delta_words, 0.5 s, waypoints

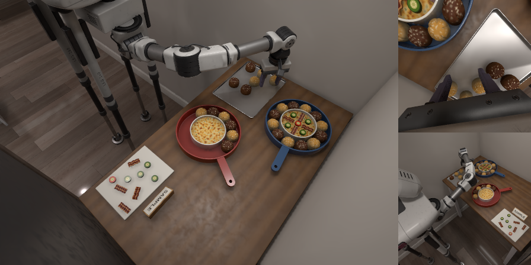R 309 747 741, 0 100 -1, -99 0 -17, 62. Camera 830, 0 84 54, 100 0 0

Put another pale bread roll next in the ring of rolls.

R right 52 down 13 away 75 cw 4
